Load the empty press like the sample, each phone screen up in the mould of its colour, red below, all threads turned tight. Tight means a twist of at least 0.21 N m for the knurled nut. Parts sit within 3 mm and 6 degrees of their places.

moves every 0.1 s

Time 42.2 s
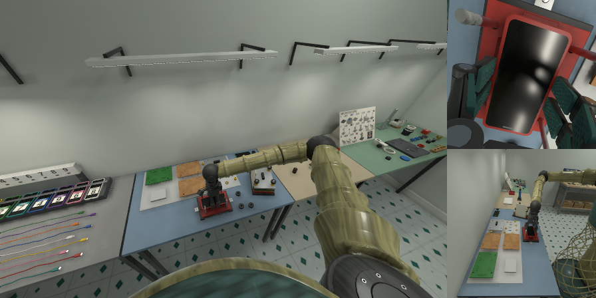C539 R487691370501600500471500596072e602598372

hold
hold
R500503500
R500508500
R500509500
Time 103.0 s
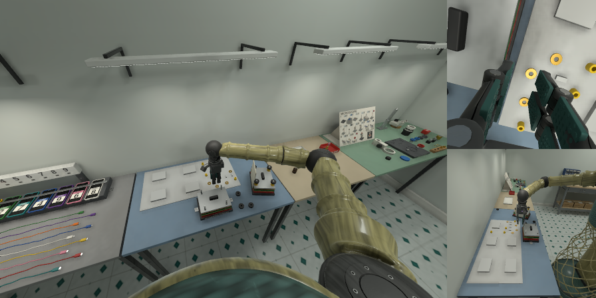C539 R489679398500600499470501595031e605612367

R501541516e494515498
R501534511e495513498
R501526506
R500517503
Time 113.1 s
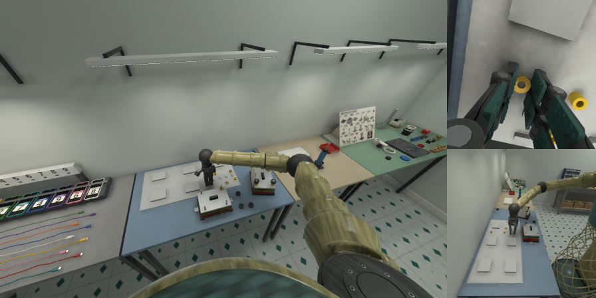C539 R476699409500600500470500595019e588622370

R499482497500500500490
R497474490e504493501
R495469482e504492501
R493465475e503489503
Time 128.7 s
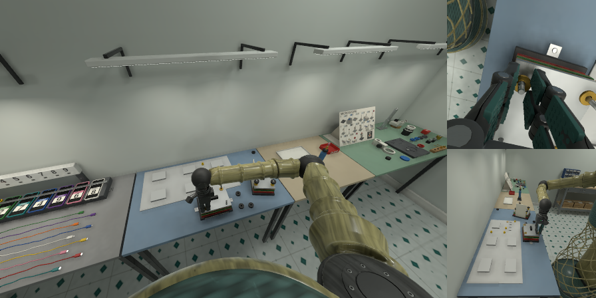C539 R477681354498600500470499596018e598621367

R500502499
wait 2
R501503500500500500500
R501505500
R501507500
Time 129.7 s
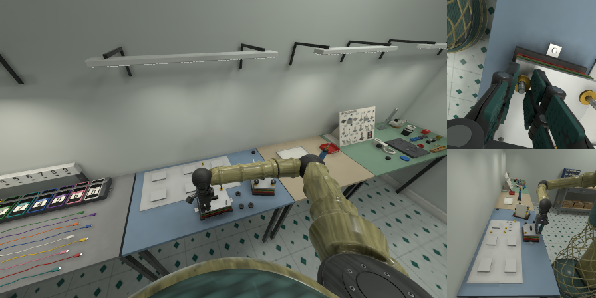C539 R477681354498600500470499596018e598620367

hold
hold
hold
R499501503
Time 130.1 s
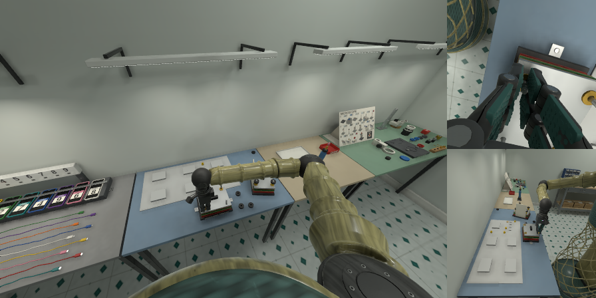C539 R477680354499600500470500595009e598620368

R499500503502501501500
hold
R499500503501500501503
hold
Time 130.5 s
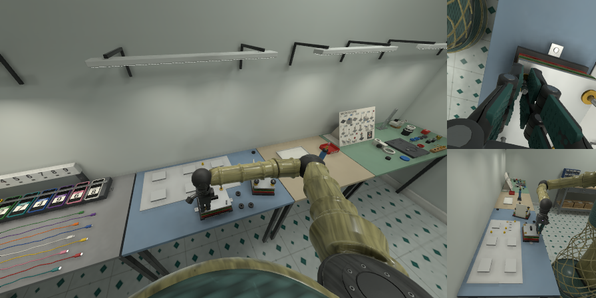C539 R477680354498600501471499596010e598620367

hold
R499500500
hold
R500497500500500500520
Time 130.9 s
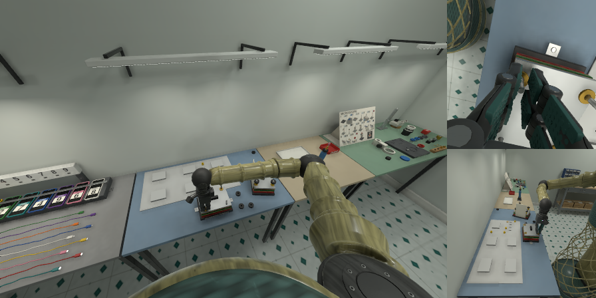C539 R477680354498600501471498596012e598620367

R500489500
R499481499501501500533
R495476498505503499500
R490477497509506498500e481494509
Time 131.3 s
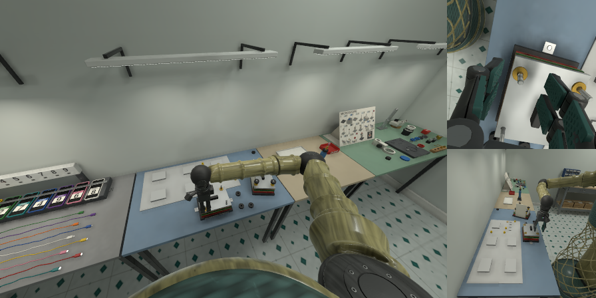C539 R476673354498600505473495596057e596616369

R485485494513508497500e469501510
R483493493516510496500e461496514
R482496493517511496500e454483518
R481496492517511497500e449471520
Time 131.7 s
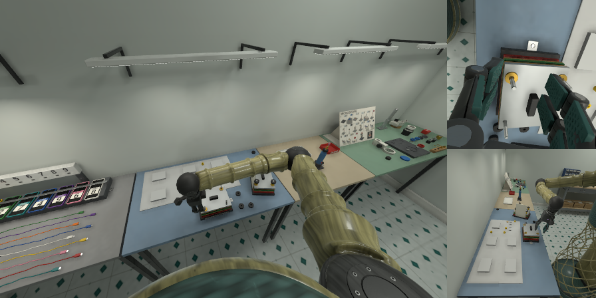C539 R469669351505596527486474596057e581613375

R481496492517511497500e443465519
R483496493517511496500e439465515
R484497495517511496500e437464511
R485499496516511497500e438465506
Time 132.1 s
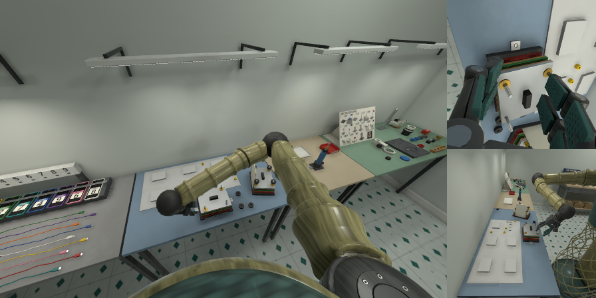C539 R462667349516585550500450587057e554597382

R487500497516511497500e438464502
R489501500516511496500e440467498
R491503502515510496500e446477494
R493504502514509497500e452481492
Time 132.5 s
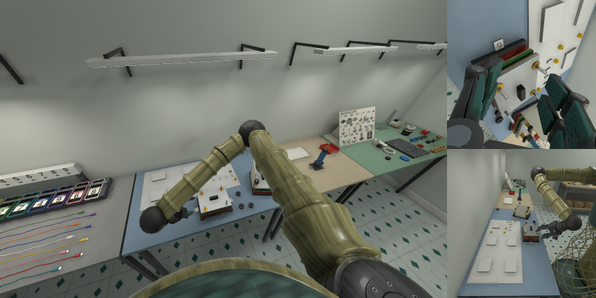C539 R457668349530570565510430570057e528584381

R494505504514509497500e454483490
R495506506513509497500e456484488
R496508506513509497500
R497508508514509497500e454480483
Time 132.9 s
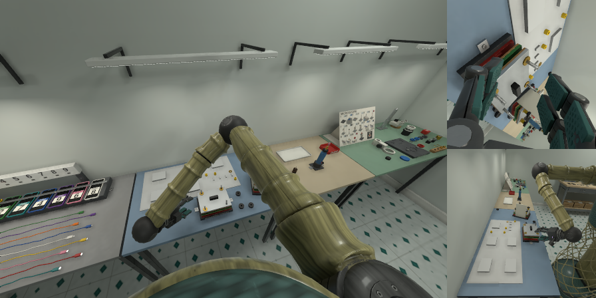C539 R455671351542553574515416552057e509578376

R498508509514509498500e450475479
R497509508514509498500e455484479
R499513507513509497500e461497480
R501516508511508498500e466501481
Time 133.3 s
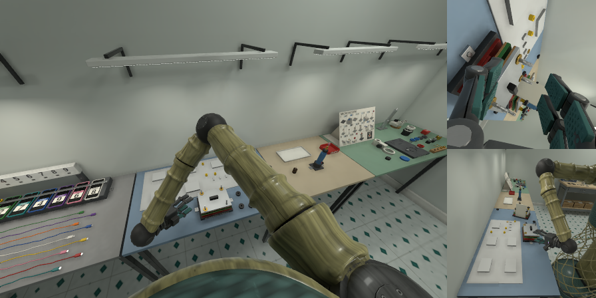C539 R455675356554534577517406530057e489571367

R502518506507505499500e470500482
R503519503504503499500e476500485
R504521501e482505488
R504520501e491509494
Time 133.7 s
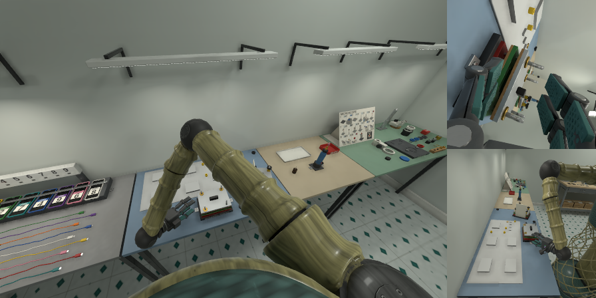C539 R456684358559527576517404521057e478572360

R504516502
R503512501
R502507499
hold
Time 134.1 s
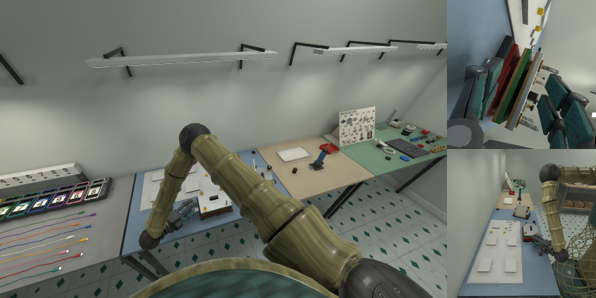C539 R457690358559527576517404521057e477576359

hold
R506500502
R512500504
R512500504
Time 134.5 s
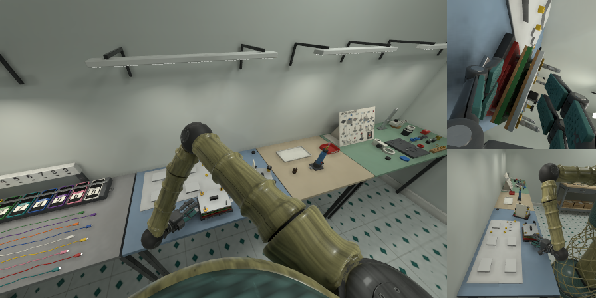C539 R460690359559527576517404522057e479576360

R509500503
R506500501
hold
R501500500
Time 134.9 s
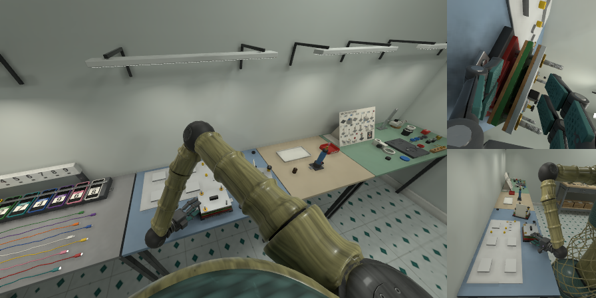C539 R463690360559527576517404522057e480575361

hold
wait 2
R500499500
R502499501
R504499501
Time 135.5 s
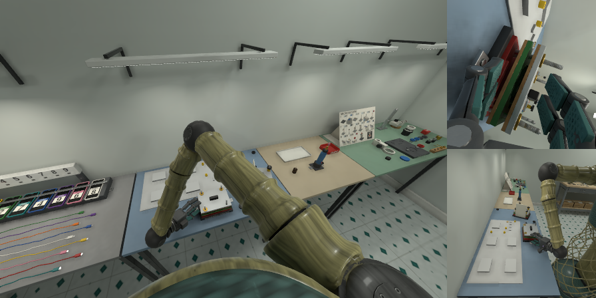C539 R463690360559527576517404521057e480575362

R504499501
R504499501
R503500501
R503500501
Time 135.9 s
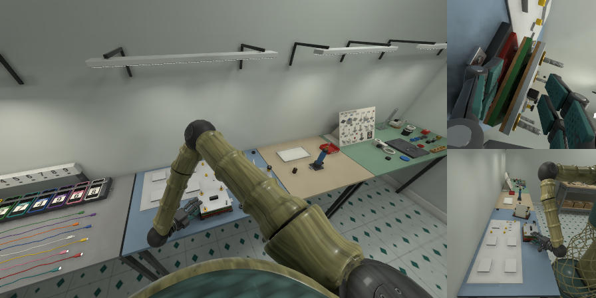C539 R465690360559527576517404521057e481575362

R503500501
R504500501
R504500501
hold
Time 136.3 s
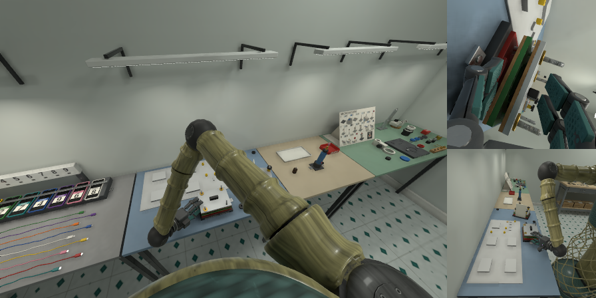C539 R465689360559528576518404522057e482574363

hold
R503500501
R504500501
R505500502
hold
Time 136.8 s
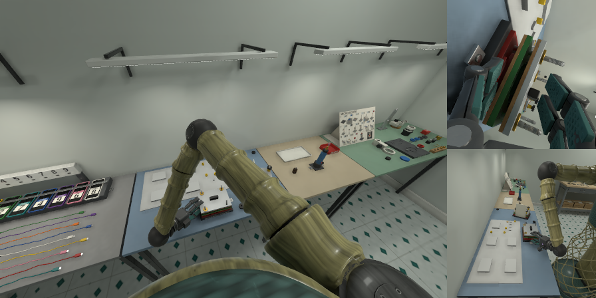C539 R466689361559528576518404522057e483574363

R505500502
R506500502
R506500502
hold
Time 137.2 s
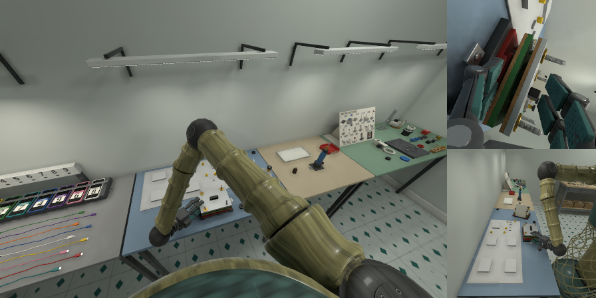C539 R467689361559528576518404522057e483574363

R504500502
hold
hold
hold
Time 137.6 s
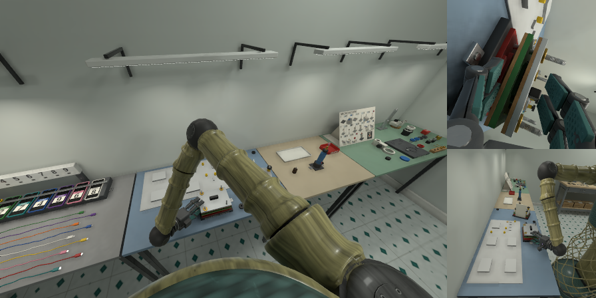C539 R467690361559528576518404522056e483574363

hold
hold
R501500501
R499500500
R496500500
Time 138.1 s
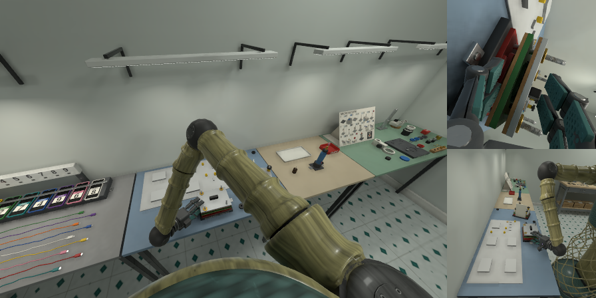C539 R466690361559528576518404521056e482574363

R494500499
R494500499
R494500498
R494501498
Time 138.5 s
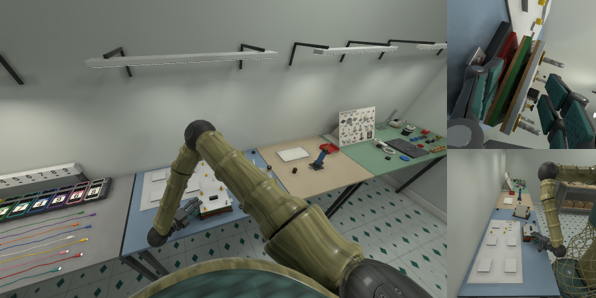C539 R464690360559527576517404521056e481575362

R493501497
R489500496
R486499495
R491500497
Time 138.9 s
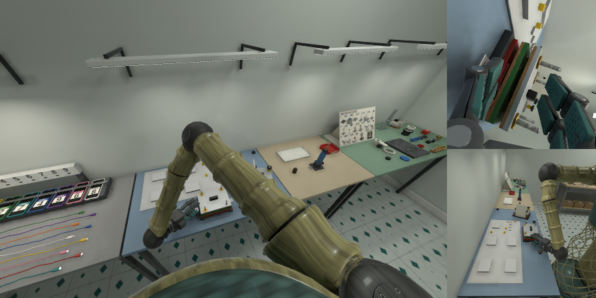C539 R460690359559527576517404521057e479576360

hold
hold
hold
hold
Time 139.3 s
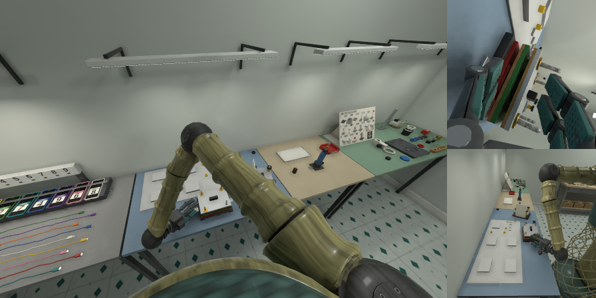C539 R459690359559527576517404521057e478576360

hold
R498491499
R496482498
R494473498e496474496
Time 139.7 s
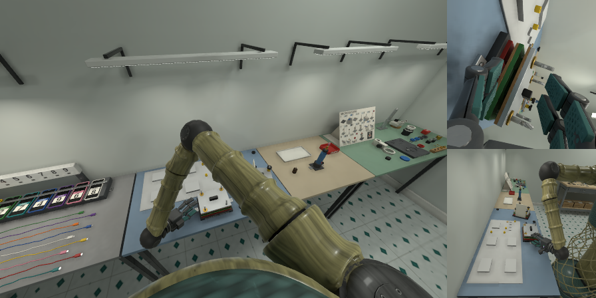C539 R458686358559528576517404521057e478573360

R494467498499499500475e491459490
R495465497495497501500e499452493
R498468497489494502500
R503475499484490503500
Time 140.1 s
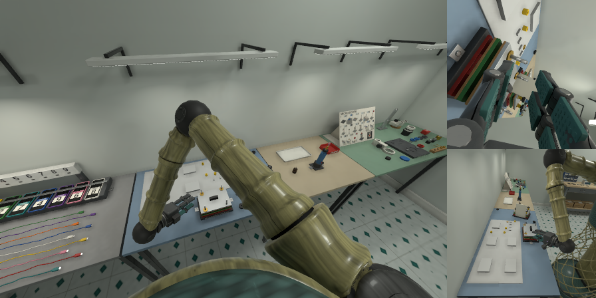C539 R457671357554535576517406531032e480553359

R506482500480488503500
R507486499478487503500
R507488500478486504500
R508489503478486504500
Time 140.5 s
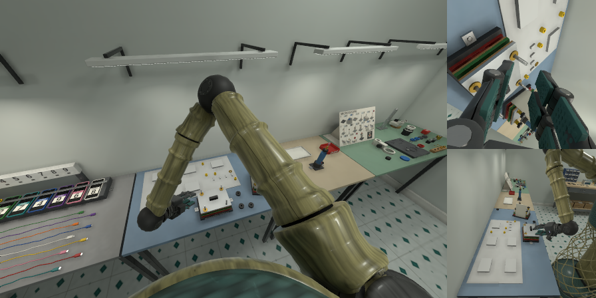C539 R459664357537561570512422562032e500538366

R510490506478487504500
R513492511478487504500
R515494516478486504500
R517497522478487504500
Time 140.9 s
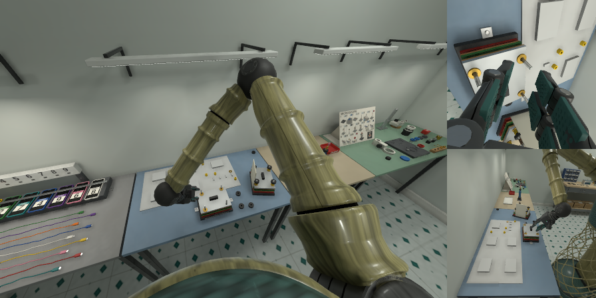C539 R465661361520584551500448585032e530529372

R520499528478487504500
R522500532478487505500
R522500533478487505500
R521500531480487504500e564517500
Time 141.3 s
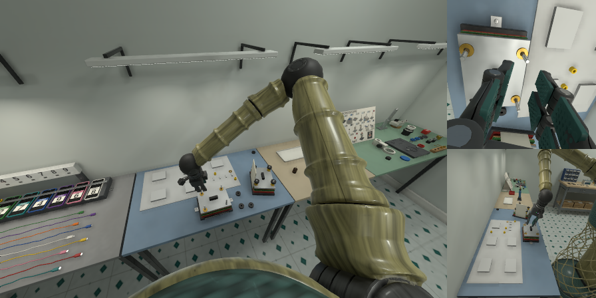C539 R473660374506597523484478596032e564531374

R518500527482489503500e551520500
R514501521486491502500
R509500514491494502500
R505500507496497501500
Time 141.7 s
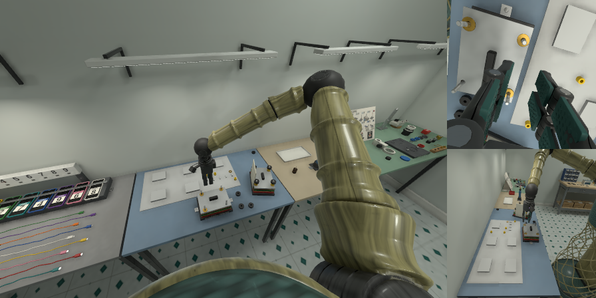C539 R480661384500600501471499596032e581539374

R501499502499499500500
R499500499
hold
hold
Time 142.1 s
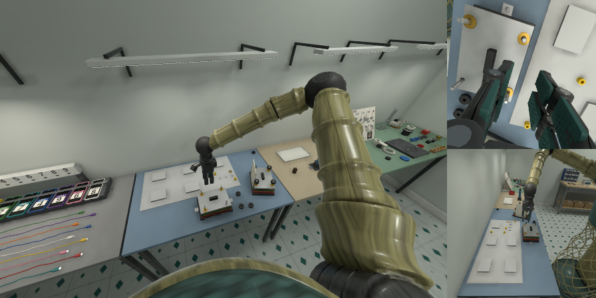C539 R480661384500600500471500596032e582539374

hold
hold
R499499501
R497500502500502501500e501505501
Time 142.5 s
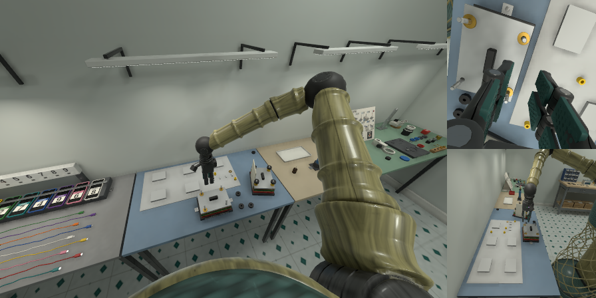C539 R480661385500600501471500596032e582539374

R495500504500504501500e503510502
R495501506500505501500e502514503
R493501507501506501500e504515503
R492500509501508502500e505518503
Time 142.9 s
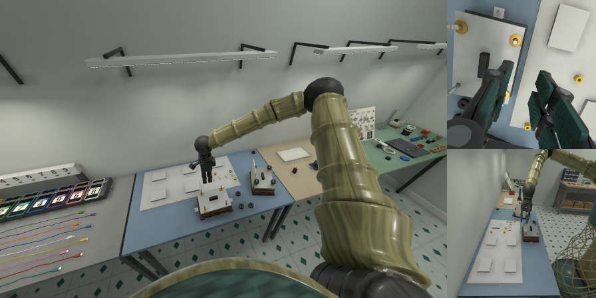C539 R478661387499600501478499598032e583544375

R493501511500510502500e506520503
R493501514500511502500e506525504
R493502516500513502500e507528504
R494502517500514502500e510527502
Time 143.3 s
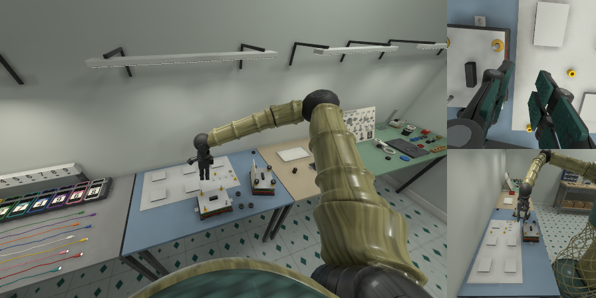C539 R474662393496600501495499600032e586555377

R497502519501515502500e511529501
R500501521501517502500e513530500
R503502523500518502500e513531499
R506504525499519502500e514535498
